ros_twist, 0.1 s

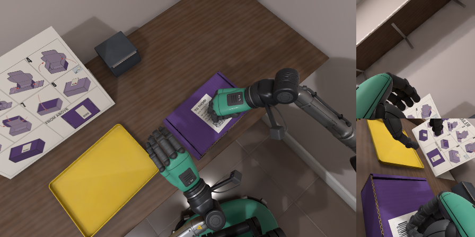R 544 -36 849, 2 6 -100, 33 94 7, 0, tips 15 45 121, 23 54 126, 4 49 125, -13 51 122, -27 53 110. L 519 141 932, 88 31 -35, -33 -11 -94, 42, tips 15 -18 124, 21 -75 125, 4 -76 125, -12 -76 122, -27 -78 109. Base. Camera 393 125 1449, 30 -6 -95, -31 -95 -3

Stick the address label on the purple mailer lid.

right_twist: {linear: {x: 0.012, y: 0.005, z: 0.003}, angular: {x: 0.00, y: 0.00, z: 0.00}}
right_gripper: {position: 0.000}
right_thumb: {thumb_x: 0.000, thumb_y: 0.000, thumb_z: 0.000}
right_index: {index_x: 0.000, index_y: 0.000, index_z: 0.000}
right_middle: {middle_x: 0.000, middle_y: 0.000, middle_z: 0.000}
right_ring: {ring_x: 0.000, ring_y: 0.000, ring_z: 0.000}
right_little: {little_x: 0.000, little_y: 0.000, little_z: 0.000}
left_twist: {linear: {x: 0.000, y: 0.000, z: 0.000}, angular: {x: 0.00, y: 0.00, z: 0.00}}
left_gripper: {position: 0.042}
left_thumb: {thumb_x: 0.000, thumb_y: 0.000, thumb_z: 0.000}
left_index: {index_x: 0.000, index_y: 0.000, index_z: 0.000}
left_middle: {middle_x: 0.000, middle_y: 0.000, middle_z: 0.000}
left_ring: {ring_x: 0.000, ring_y: 0.000, ring_z: 0.000}
left_little: {little_x: 0.000, little_y: 0.000, little_z: 0.000}
cmd_vel: {linear: {x: 0.000, y: 0.000}, angular: {z: 0.00}}
